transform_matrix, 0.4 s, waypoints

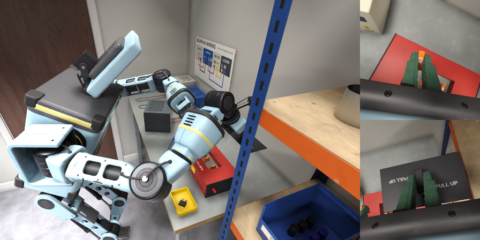R 707 -152 328, 62 21 -76, 31 -95 -1, 13. L 615 32 204, 54 37 -76, 55 -84 -1, 8. Base. Camera 429 -725 746, 5 85 -52, 100 -4 2
right matrix: 0.720 0.310 0.620 0.707 0.230 -0.951 0.208 -0.152 0.654 -0.007 -0.756 0.328; gripper: 0.013
left matrix: 0.637 0.548 0.542 0.615 0.407 -0.836 0.367 0.032 0.655 -0.013 -0.756 0.204; gripper: 0.008
base: 0.000 0.000 0.000

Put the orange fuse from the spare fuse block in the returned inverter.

right matrix: 0.720 0.310 0.620 0.707 0.230 -0.951 0.209 -0.152 0.654 -0.008 -0.756 0.328; gripper: 0.000
left matrix: 0.710 0.356 0.607 0.615 0.264 -0.934 0.240 -0.035 0.653 -0.010 -0.757 0.145; gripper: 0.000
